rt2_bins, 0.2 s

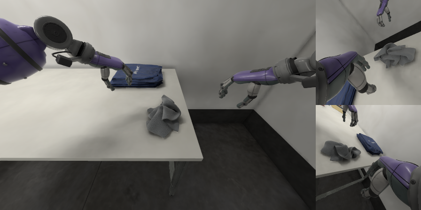R 523 -273 930, 10 5 -99, 78 61 11, 50, tips 15 14 124, 21 79 126, 4 80 126, -13 81 122. L 596 153 951, 15 -7 -99, -46 88 -13, 55, tips 15 -12 124, 21 -81 125, 4 -82 125, -13 -82 122. Base. Head 0 40. Camera 210 0 1168, 76 0 -64, 0 -100 0

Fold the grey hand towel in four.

0 126 132 128 128 128 126 125 128 129 128 128 127 128 128 127 128 128 127 128 137 108 125 129 126 119 108 128 128 128 128 128 128 128 128 128 128 128 128 128 128 128 128 128
